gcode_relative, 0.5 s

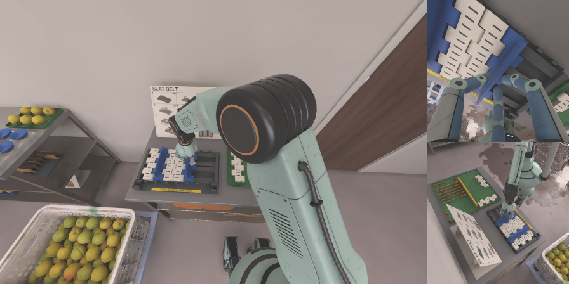R 399 347 892, 0 5 -100, 6 -100 -5, 20, tips 0 -21 146, 13 9 146, -14 9 146. Base. Head 2 53. Camera 48 213 1498, 61 2 -79, 4 -100 0

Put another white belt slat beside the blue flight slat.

G91 G1 X0.2 Y-0.9 Z7.2 A0.0 B0.0 C0.0 S26.6
M100 (thumb) 0.0 -0.8 0.7
M100 (index) 3.2 0.4 -0.2
M100 (middle) -2.2 0.6 -0.3
